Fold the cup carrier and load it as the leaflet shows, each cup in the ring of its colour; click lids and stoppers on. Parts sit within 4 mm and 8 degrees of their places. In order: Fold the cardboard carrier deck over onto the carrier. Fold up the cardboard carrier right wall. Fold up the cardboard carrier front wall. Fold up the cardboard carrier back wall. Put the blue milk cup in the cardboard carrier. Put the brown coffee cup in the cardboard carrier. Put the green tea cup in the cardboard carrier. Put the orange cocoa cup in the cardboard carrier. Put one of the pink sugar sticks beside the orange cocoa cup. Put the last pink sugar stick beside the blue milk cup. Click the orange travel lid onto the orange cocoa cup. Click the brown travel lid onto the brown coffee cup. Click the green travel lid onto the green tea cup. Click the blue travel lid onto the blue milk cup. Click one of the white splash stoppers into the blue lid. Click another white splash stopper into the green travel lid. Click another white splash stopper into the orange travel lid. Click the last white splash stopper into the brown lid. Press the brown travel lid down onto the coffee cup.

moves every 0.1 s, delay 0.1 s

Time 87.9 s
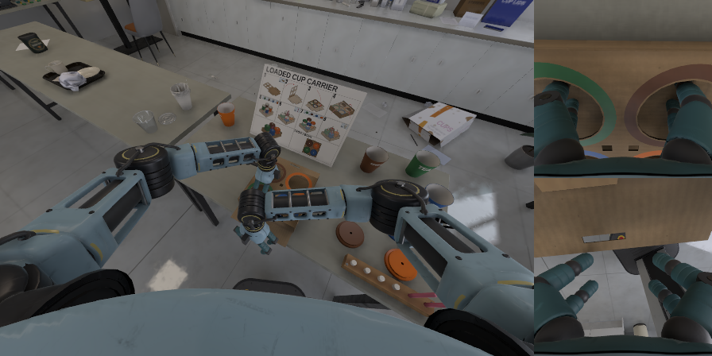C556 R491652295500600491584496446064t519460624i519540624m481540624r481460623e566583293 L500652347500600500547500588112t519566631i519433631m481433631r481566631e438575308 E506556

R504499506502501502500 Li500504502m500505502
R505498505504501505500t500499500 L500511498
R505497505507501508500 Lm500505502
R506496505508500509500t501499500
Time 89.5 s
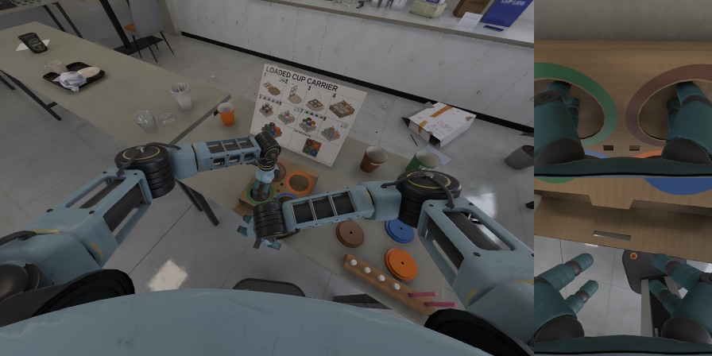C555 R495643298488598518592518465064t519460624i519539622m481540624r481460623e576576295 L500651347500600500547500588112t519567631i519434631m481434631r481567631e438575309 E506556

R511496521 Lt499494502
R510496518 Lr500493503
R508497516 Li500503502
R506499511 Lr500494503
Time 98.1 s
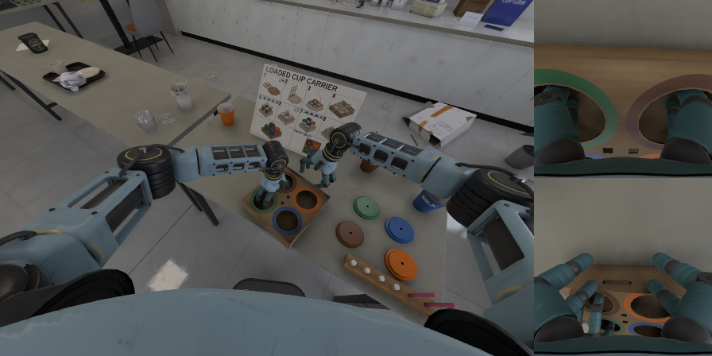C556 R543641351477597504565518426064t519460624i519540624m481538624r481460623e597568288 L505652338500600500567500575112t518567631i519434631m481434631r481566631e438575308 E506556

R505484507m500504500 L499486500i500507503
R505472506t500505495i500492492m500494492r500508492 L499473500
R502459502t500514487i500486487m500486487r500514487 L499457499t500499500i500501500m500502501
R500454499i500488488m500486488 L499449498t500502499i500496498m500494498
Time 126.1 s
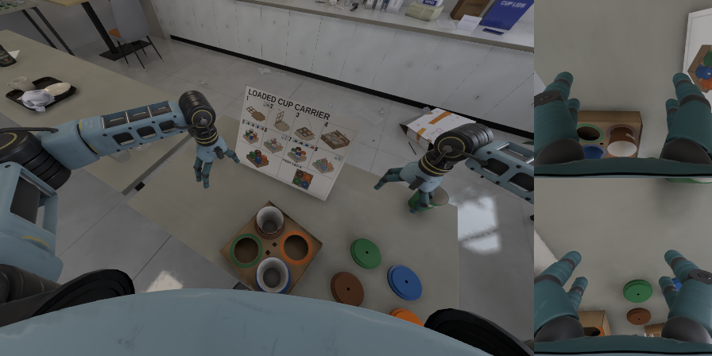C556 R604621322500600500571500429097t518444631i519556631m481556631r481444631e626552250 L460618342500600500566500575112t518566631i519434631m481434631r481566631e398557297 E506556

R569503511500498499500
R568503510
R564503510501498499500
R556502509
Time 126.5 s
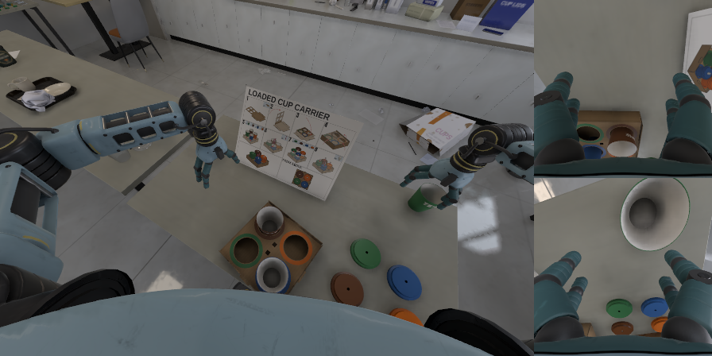C556 R627623325499600500572500431097t518444631i519556631m481556631r481444631e626552250 L460618342500600500566500575112t518566631i519434631m481434631r481566631e398557297 E506556

R544501507501499499500
R527500504
hold
hold
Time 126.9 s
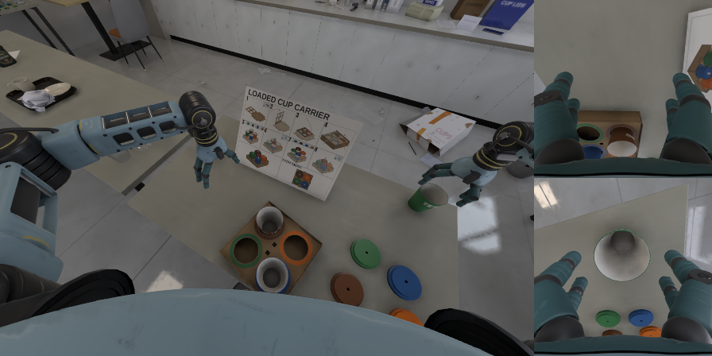C556 R641623328499600500573501432097t518444631i519556631m481556631r481444631e625553254 L460618342500600500566500575112t518566631i519434631m481434631r481566631e398557297 E506556

hold
hold
hold
R498499500
R497499500
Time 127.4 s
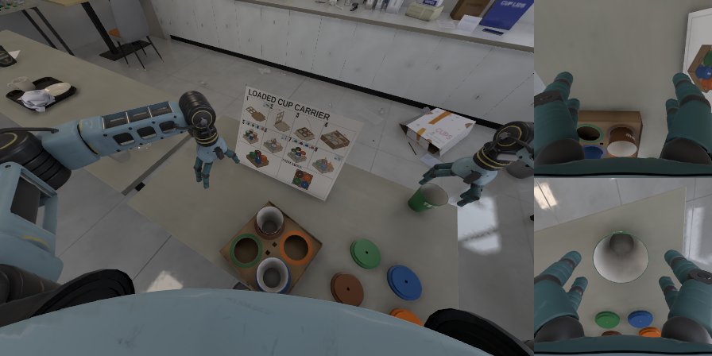C556 R641624328500600500573500431097t518444631i519556631m481556631r481444631e625553254 L460618342500600500566500575112t518566631i519434631m481434631r481566631e398557297 E506556

hold
hold
hold
hold
R497513498t500513500i500489500m500488500r500511500
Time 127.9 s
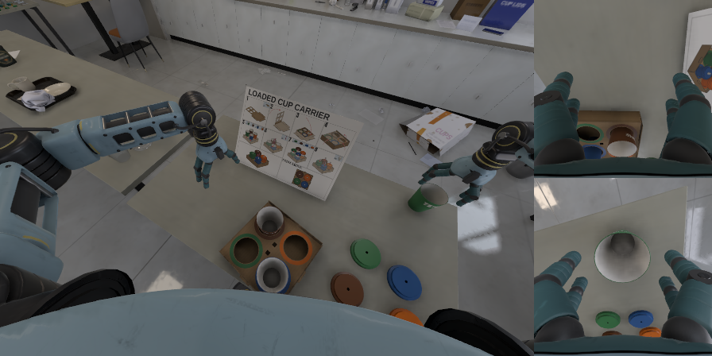C556 R641623328500600500573500432097t518444631i519556631m481556631r481444631e625553254 L460618342500600500566500575112t518566631i519434631m481434631r481566631e398557297 E506556

R496527497
R496535497t500512500i500489500m500489500r500511500
R497532498t500512500i500489500m500489500r500511500
R498521499t500501500i500495500m500494500r500511500
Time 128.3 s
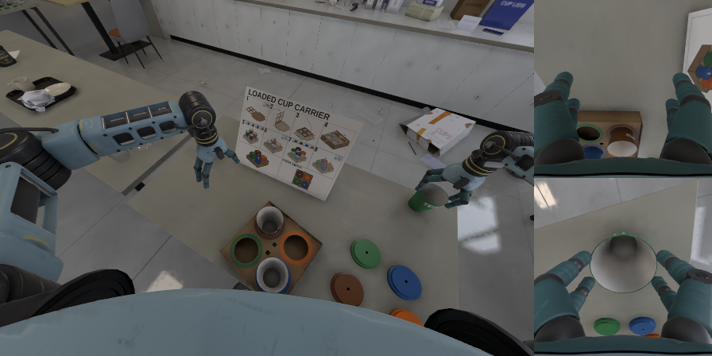C556 R640632328500600500573500432074t518456631i519546631m481545631r481455631e624555255 L460618342500600500566500575112t518566631i519434631m481434631r481566631e398557297 E506556

Rt500501500i500499500m500499500r500501500
Rt500503500i500496500m500495500r500503500
Rt500507500i500490500m500490500r500508500
hold
Rt500509499i500489499m500488499r500511499
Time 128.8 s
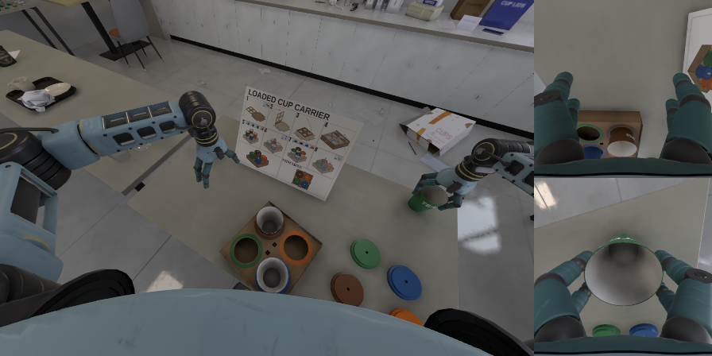C556 R640636328500600500573500432066t519460631i519542631m481541631r481460631e624556256 L460618342500600500566500575112t518566631i519434631m481434631r481566631e398557297 E506556

Rm500489499
hold
hold
hold
R499490499
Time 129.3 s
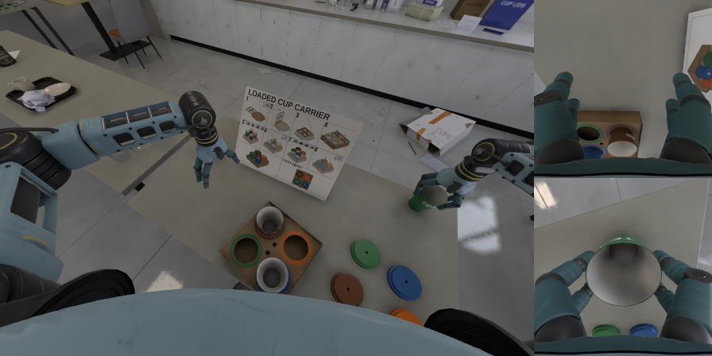C556 R640636328500600500573500432062t519462631i519540631m481539631r481462631e624556256 L460618342500600500566500575112t518566631i519434631m481434631r481566631e398557297 E506556

R498480499
R489469498500499500500
R478465496
R460467494
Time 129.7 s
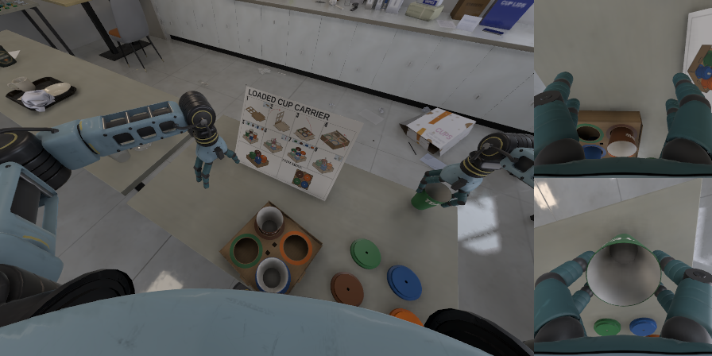C556 R638630327500600500573500432061t519462631i519540631m481539631r481463631e624555254 L460618342500600500566500575112t518566631i519434631m481434631r481566631e398557297 E506556

R445472492
R435476491
R431479491e502493497
R430481490499499501500
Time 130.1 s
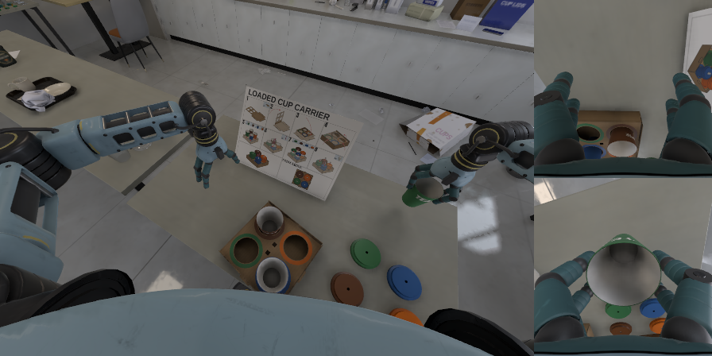C556 R621620325501600501574500432061t519463631i519540631m481539631r481463631e626552249 L460618342500600500566500575112t518566631i519434631m481434631r481566631e398557297 E506556

R429482490
R428483490
R428483490
R429484490
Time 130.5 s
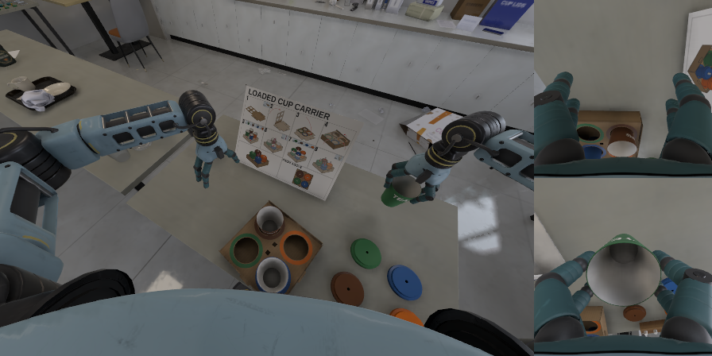C556 R598614322501600500574500433061t519463631i519540631m481539631r481463631e626550250 L460617342500600500566500575112t518566631i519434631m481434631r481566631e398556297 E506556

R429485490500499501500
R428486490e488497533
R428488490e485499536
R428490490e481497541
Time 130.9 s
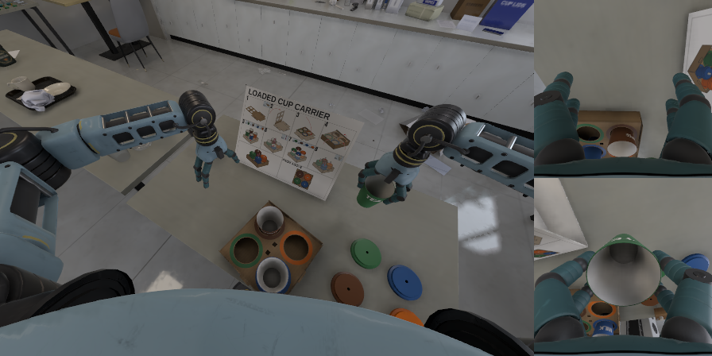C556 R575609319501600501575500433061t519463631i519540631m481539631r481463631e624550258 L460617342500600500566500575112t518566631i519434631m481434631r481566631e398556297 E506556

R428491490499499501500e476501544
R428493489e470501547
R428494489
R428496489500499501500
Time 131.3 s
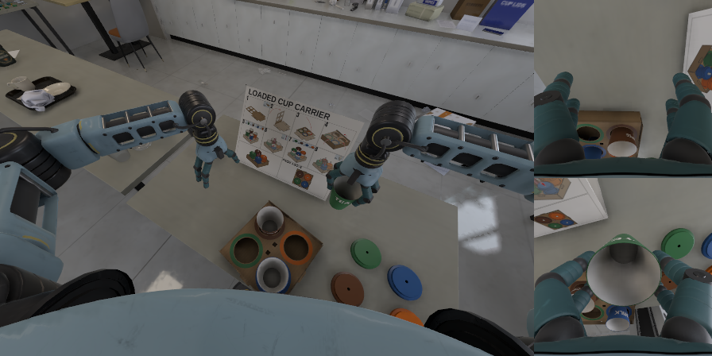C556 R552607316501600500575500434061t519463631i519540631m481539631r481463631e617550272 L460618342500600500566500575112t518566631i519434631m481434631r481566631e398557297 E506556

R428497490
R428498490
R428499490500499501500
R429500490
